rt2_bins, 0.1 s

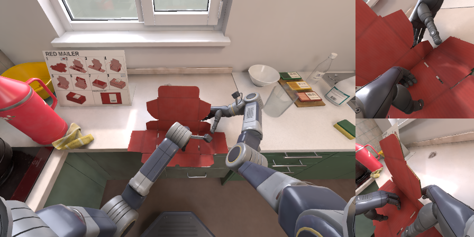R 535 -130 867, -58 63 -52, 81 53 -25, 96, tips 15 -13 123, 21 97 127, 4 107 125, -12 107 122, -28 105 102. L 457 -31 821, -11 1 -99, -99 12 11, 46, tips 15 -16 125, 21 -76 125, 4 -77 125, -12 -78 122, -28 -80 109. Base. Head 0 52. Camera 106 0 1467, 62 0 -79, 0 -100 0

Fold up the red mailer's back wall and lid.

0 137 130 128 128 131 119 0 128 128 128 128 129 128 128 128 128 128 128 128 128 128 128 128 128 128 127 127 128 121 128 128 128 128 128 128 128 128 128 128 128 128 128 128 128 128 128 128 128 128
